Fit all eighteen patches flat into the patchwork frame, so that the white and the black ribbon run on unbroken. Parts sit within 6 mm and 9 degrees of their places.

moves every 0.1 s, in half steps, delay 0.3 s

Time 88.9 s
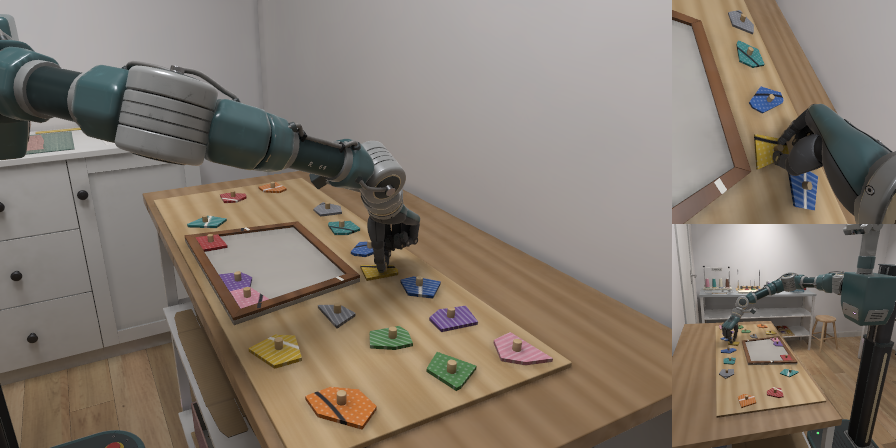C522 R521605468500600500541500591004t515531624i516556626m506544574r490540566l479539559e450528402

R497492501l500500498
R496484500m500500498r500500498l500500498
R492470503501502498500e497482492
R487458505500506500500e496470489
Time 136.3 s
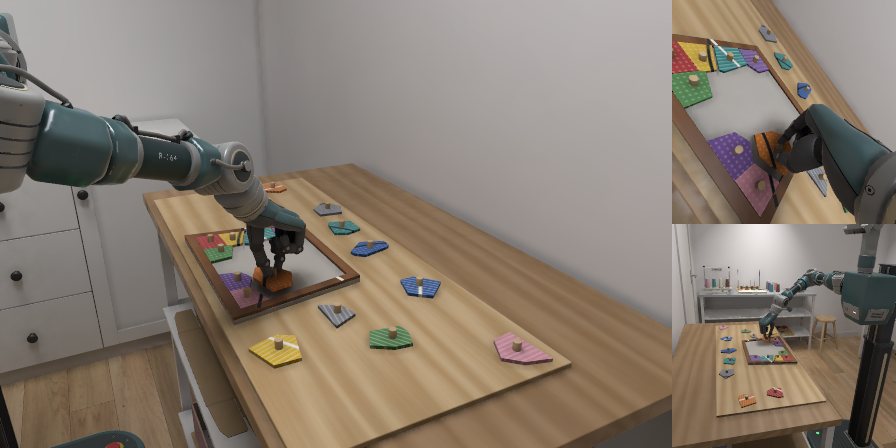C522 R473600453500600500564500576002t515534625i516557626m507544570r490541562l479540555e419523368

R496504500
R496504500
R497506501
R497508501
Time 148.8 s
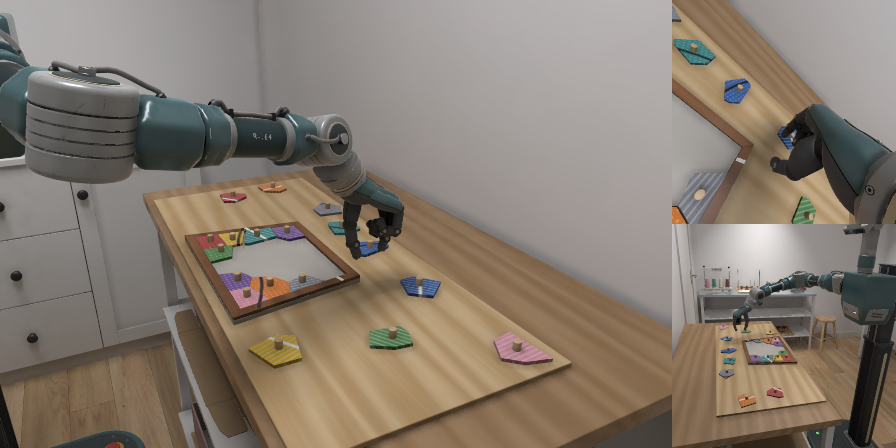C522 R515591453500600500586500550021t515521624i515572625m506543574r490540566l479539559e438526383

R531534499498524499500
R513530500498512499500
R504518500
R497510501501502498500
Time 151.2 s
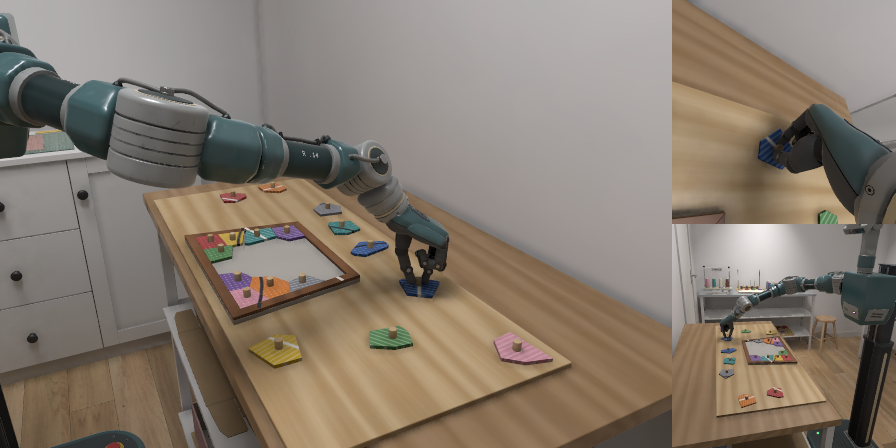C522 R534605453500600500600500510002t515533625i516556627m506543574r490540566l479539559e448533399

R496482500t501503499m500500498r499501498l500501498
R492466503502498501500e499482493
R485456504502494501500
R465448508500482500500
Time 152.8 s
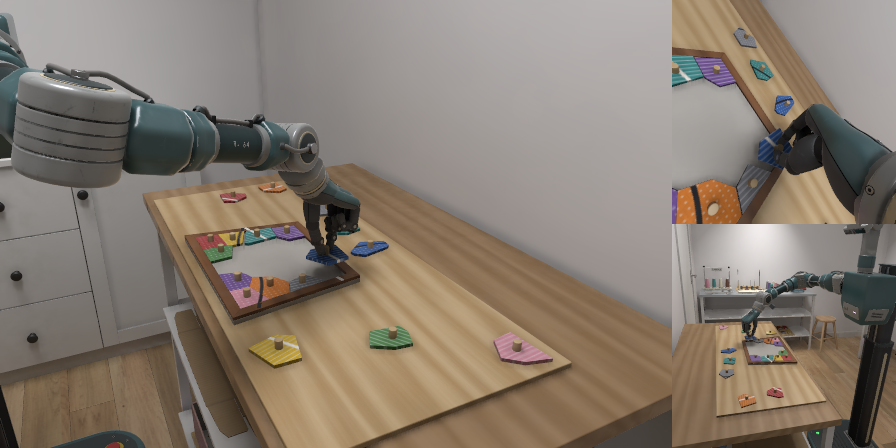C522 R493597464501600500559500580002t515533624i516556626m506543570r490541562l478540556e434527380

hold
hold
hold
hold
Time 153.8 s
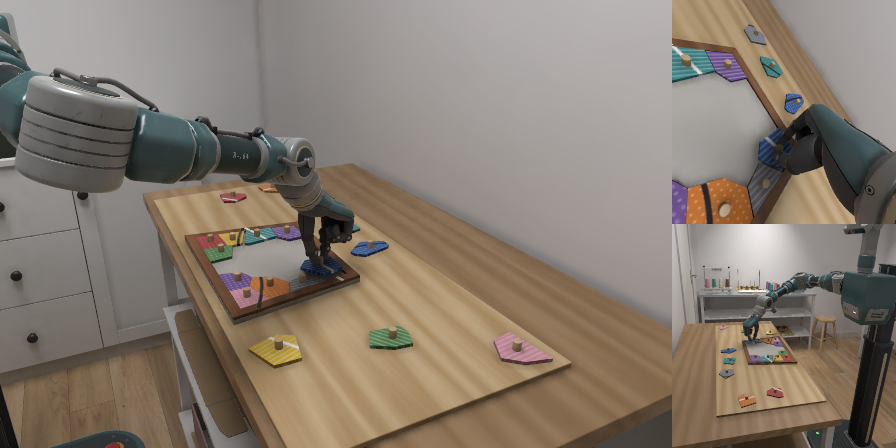C522 R492601465500600499561501579002t515533624i516556626m506543570r490541562l478540556e435527381

R501506498
R503504497
R504502495
R502502495
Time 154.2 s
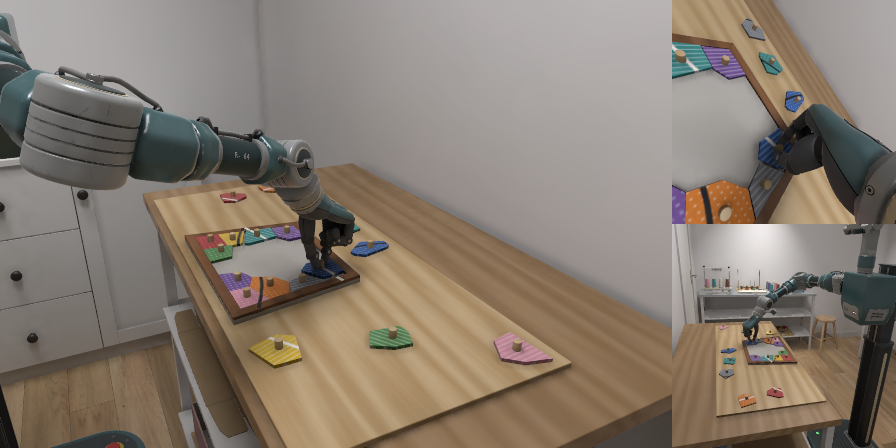C522 R493602465500600498562502579002t515533624i516556626m506543570r490541562l478540556e436527382

R502500496
hold
Rt502503500i500497499m500500499r500500499
R497500501
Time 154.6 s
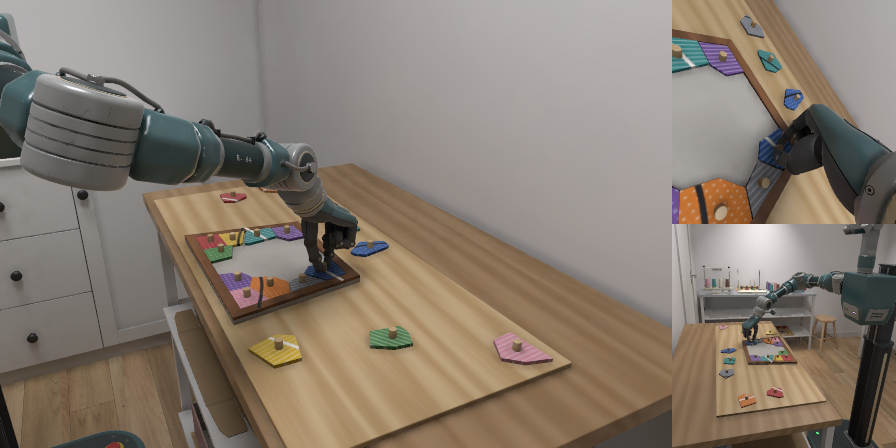C522 R494603464500600498562501579002t515533624i516556626m506543570r490541562l478540556e436527382

hold
hold
hold
hold
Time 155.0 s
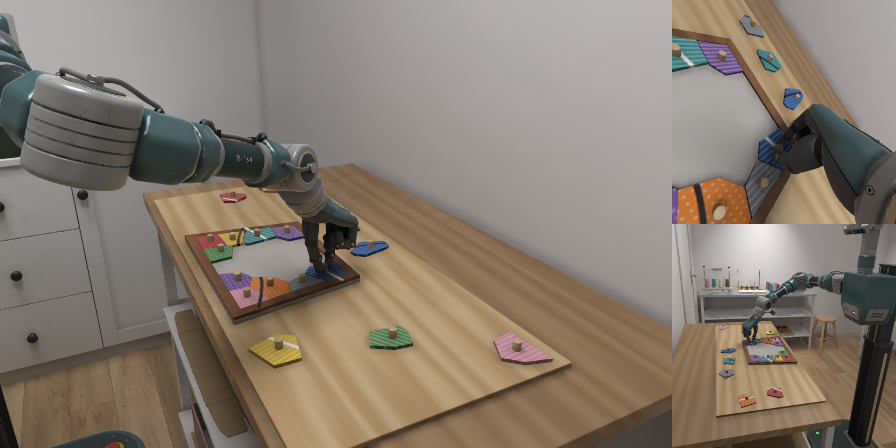C522 R494603464500600498562501579003t516532624i516556625m506543570r490541561l478540556e436527382

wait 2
R497500501t500502499i500499499
Rt500499500i500499500
Ri500501500
R497500501t500498500i500502500
R497498501t500498500i500503500
R497494501t500497500i499503500
R497488501t500493500i499512500m500500502r500500502l500500501
R497482501t499490500i499514500l500500502
R501468498501502498500t499493500m500500502r500500502
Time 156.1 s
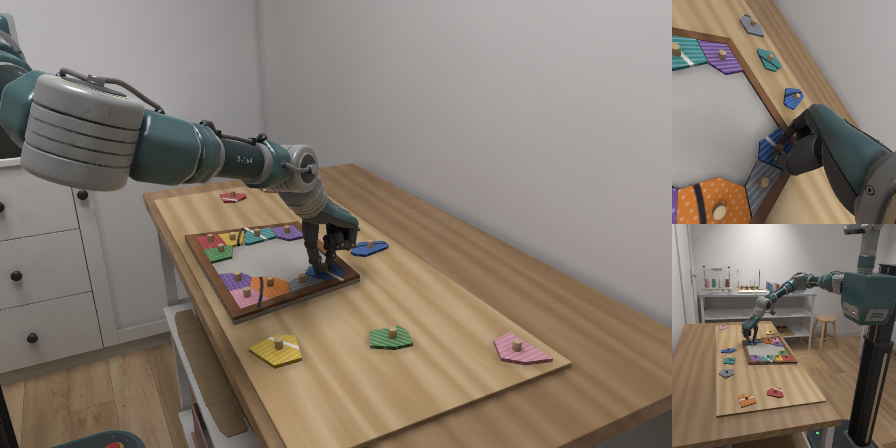C522 R494603464500600498562502579007t516529625i516559626m506543569r490541561l478540556e436527382

R508456493501506498500t500497500i500504500m500500502r500500502
R526452477500514500500m500500502r500500502l500500501
R547458460500524500500m500500502
R569470439500536500500r500499501
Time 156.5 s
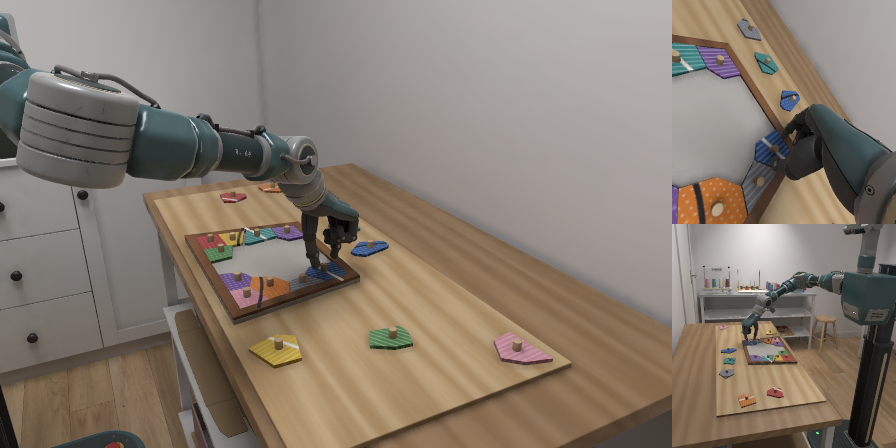C522 R495599463501600498562501578022t515521625i515572626m507543572r490541564l478540558e435527381

R582482425500544500500l501499501
R593492417500550500500
R596496414501552498500
R599498413499552497500e521498521
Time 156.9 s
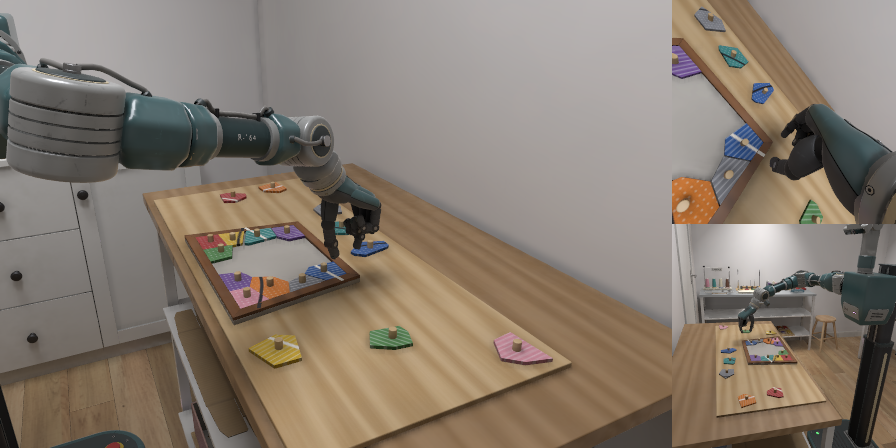C522 R508591452500600499579501562022t515521625i515572626m507543574r490540566l478540559e434525379

R599498413499552497500
R599496413499552497500
R597500412499550497500
R595500416499550497500
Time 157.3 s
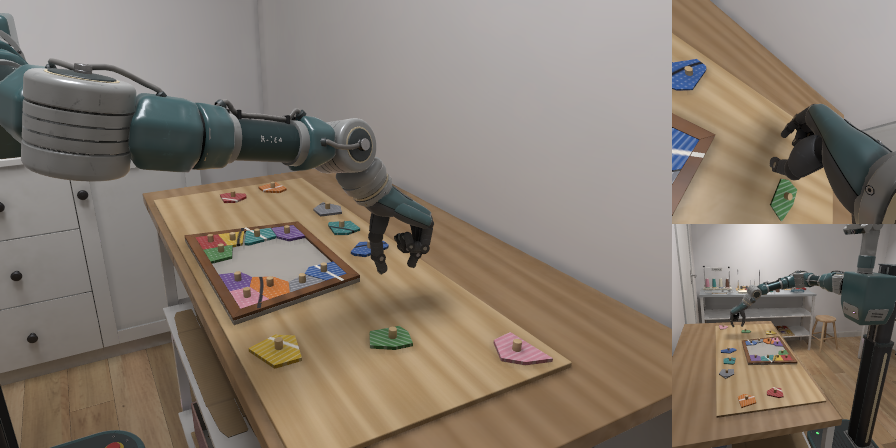C522 R528591434499600500595501530022t515521625i515572626m507543574r490540566l479539559e437525383

R591502421499548497500
R580508431499544497500
R567518440499536497500
R548528458499526497500
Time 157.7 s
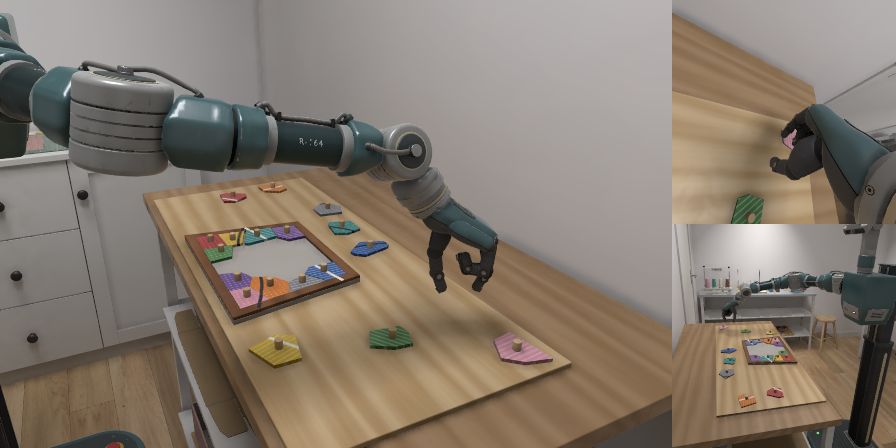C522 R547591417500600501600500496022t515521625i515572626m507543574r490540566l479539559e445527393

R529532474498516499500
R514528489498508499500
R502520496
R496508500
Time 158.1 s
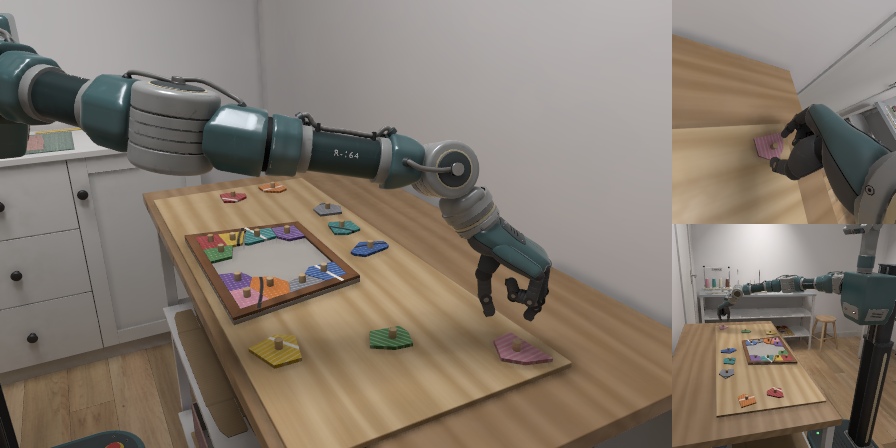C522 R558596408500600501597500477022t515521625i515572626m507543574r490540566l479539559e451531404

R493502501499500497500
R494498504
hold
hold
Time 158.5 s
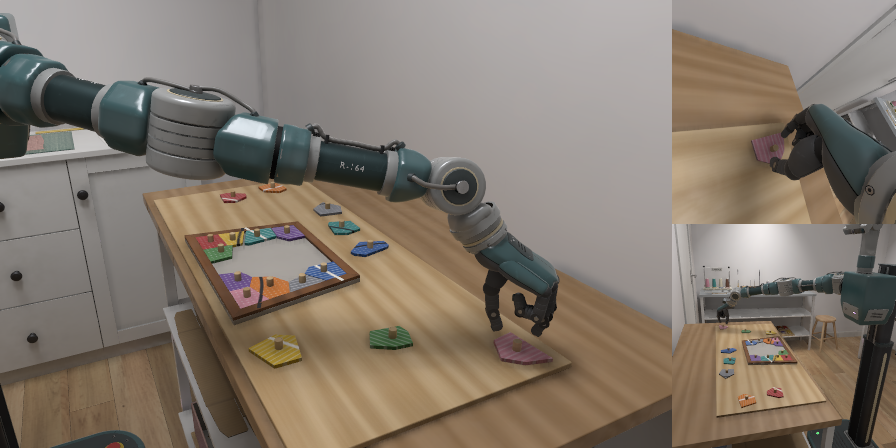C522 R559599406500600501597500475022t515521625i515572626m507543574r490540566l479539559e454534411

hold
hold
R490494502
hold
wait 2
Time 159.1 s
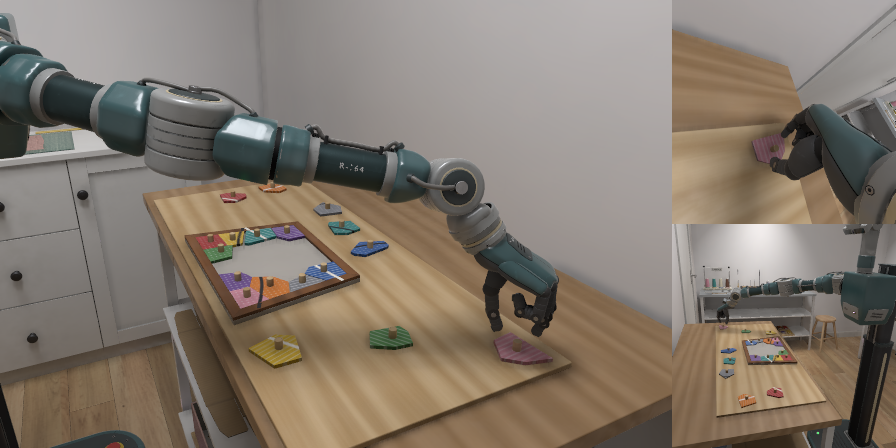C522 R560600407501600500597500475022t515521625i515572626m507543574r490540566l479539559e453534410

hold
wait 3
R495504502t500506500i500494500
R496512498
R496520498t500506500i500494500
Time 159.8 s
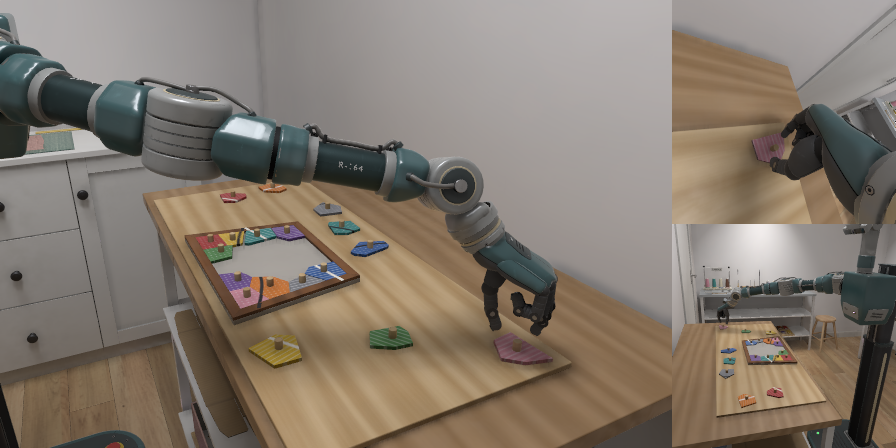C522 R559599407501600500597500475022t515521625i515572626m507543574r490540566l479539559e453534410

R496520498t499505500i500494500
R495516502t499505500i500494500
R493510501t499505500i500494500
Rt500505500i501494500
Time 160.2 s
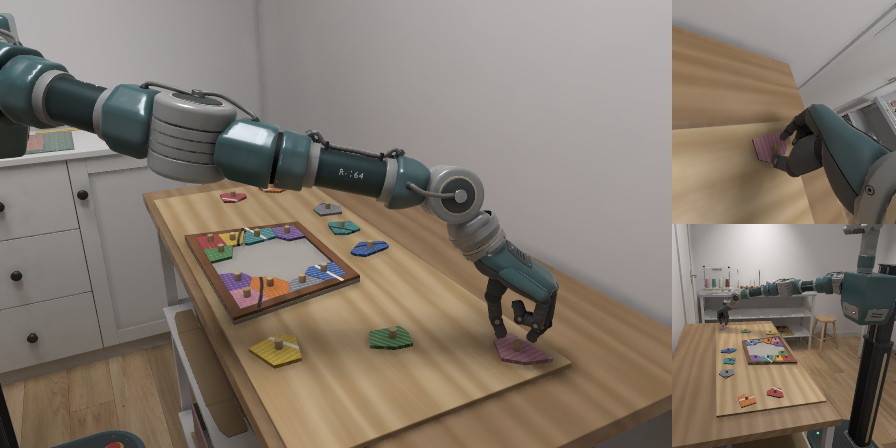C522 R560603406500600501597500475011t515528625i515565626m507543574r490540566l479539559e454536414

Rt500505500i501494500
R492496503t500505500i501494500
Rt500503499i500496499
Rt501504498i501495498m500500498r500501498l500500499
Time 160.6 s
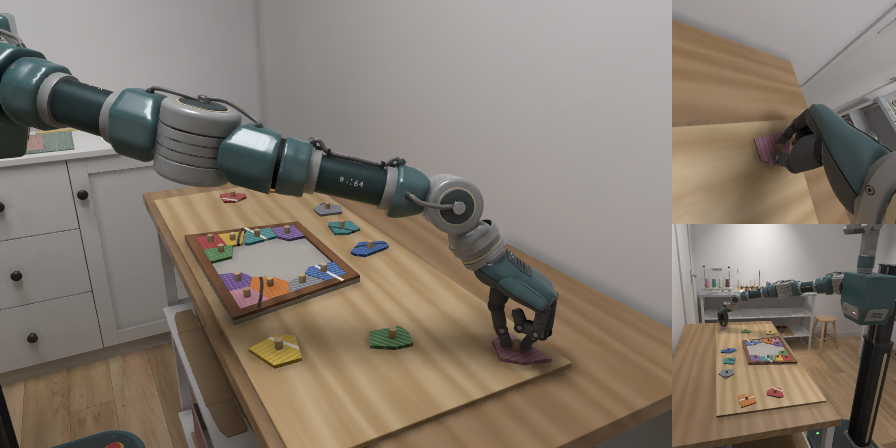C522 R560605406501600501597500475002t515534625i516558626m507543574r490540566l479539559e454538416

Rm500500497l500500498
Rr500500497l500500497
Ri500497499m500500498r500500498
R492490503
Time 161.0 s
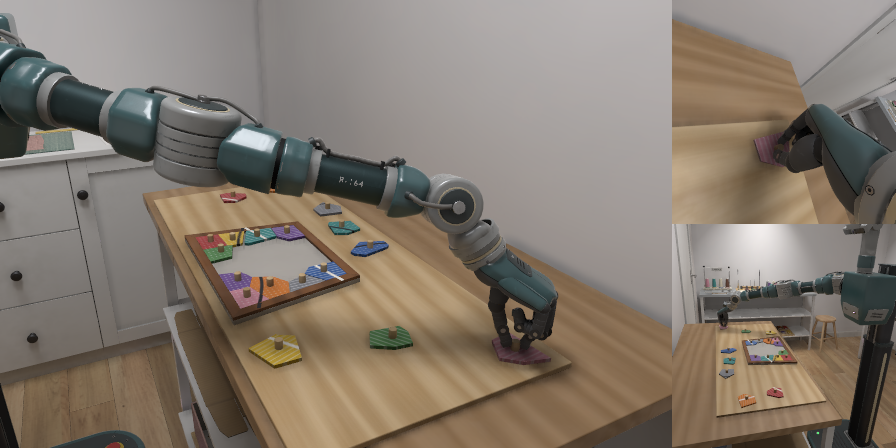C522 R560605406501600500597500475002t515534625i516557626m507543573r490540565l478539559e454538416

R492482503
R491466505
R485454509e493468462
R474446523500502500500
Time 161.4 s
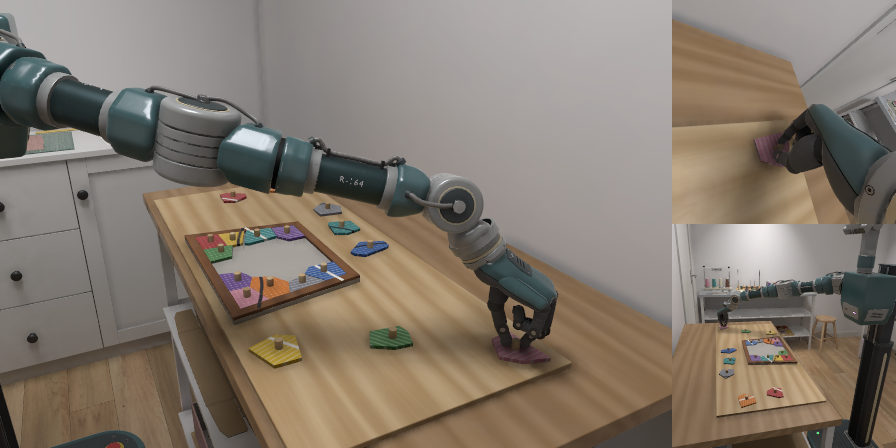C522 R560604406501600500597500475001t515534624i516557626m507543570r490540562l478539556e454537414

R458446538
R440456559
R427470574500502500500
R417486590
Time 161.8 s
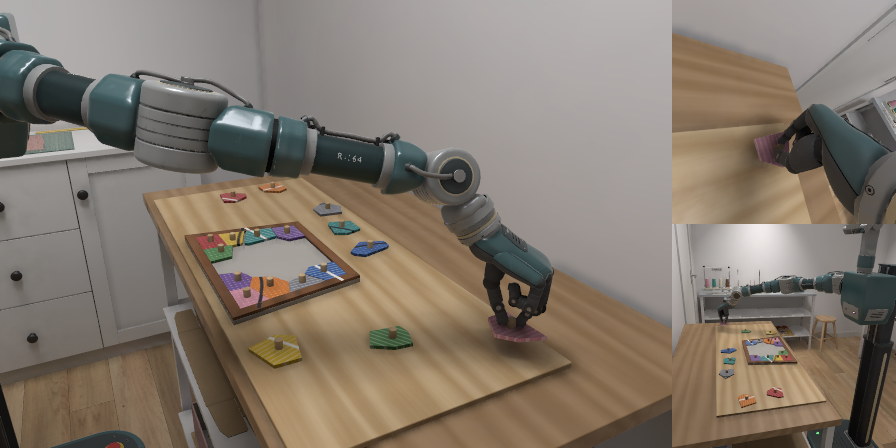C522 R557596409501600500597500474001t515534624i516557626m507543570r490540562l478539556e452531407

R412494596
R410500597501502503500e487492481
R410500597e493490490
R410500597501502503500
